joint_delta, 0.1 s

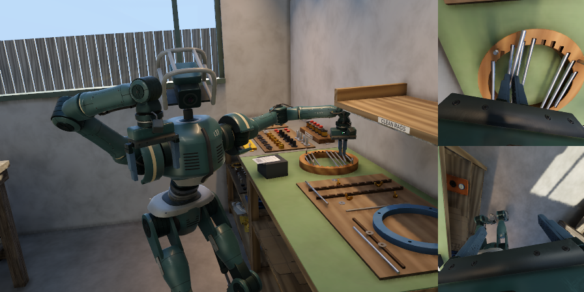R joints -14 133 38 94 -47 101 -152, 383 -323 315, 0 0 -100, 0 -100 0, 110. L joints 78 105 -74 73 -90 95 -78, 227 715 77, -3 3 -100, -71 -70 0, 7. Torso joints 318. Base. Camera 1188 -689 623, -78 56 -28, 59 80 -7

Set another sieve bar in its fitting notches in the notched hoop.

L486480506401489493469493 B500500500
